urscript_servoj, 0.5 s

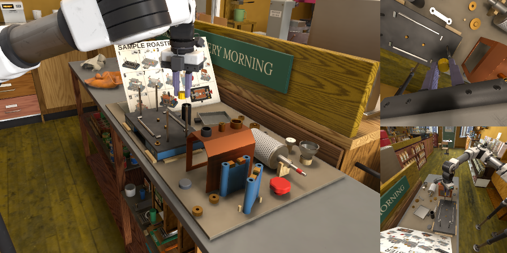R joints 32 109 -92 105 -73 82 17, 694 184 201, 1 1 -100, 82 -57 0, 23. Torso joints 662. Base. Camera 523 -588 494, 22 86 -46, 97 -24 2
servoj([0.5509, 1.9019, -1.6137, 1.8330, -1.2664, 1.4371, 0.2887])
rq_move(201)
set_torso([0.662])
set_base([0.000, 0.000, 0.0000])

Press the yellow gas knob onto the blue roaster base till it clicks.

servoj([0.6912, 1.8465, -1.5748, 2.1661, -1.3433, 1.4048, 1.1085])
rq_move(254)
